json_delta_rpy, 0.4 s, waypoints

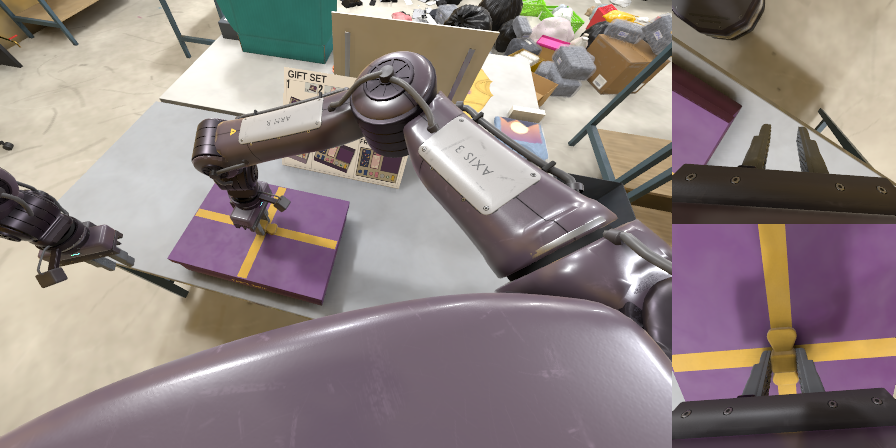R 486 93 106, 0 0 -100, -88 48 0, 28. L 446 417 136, 0 0 -100, -2 100 0, 30. Base. Head -14 60. Camera 121 -13 688, 48 -12 -87, -24 -97 0

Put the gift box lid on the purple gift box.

{"right": {"position": {"x": 0.1, "y": 0.0, "z": -5.9}, "grip": 0.19}, "left": {"position": {"x": 0.0, "y": 0.1, "z": -0.1}, "rotation": {"roll": 0.0, "pitch": 0.1, "yaw": 0.0}}}
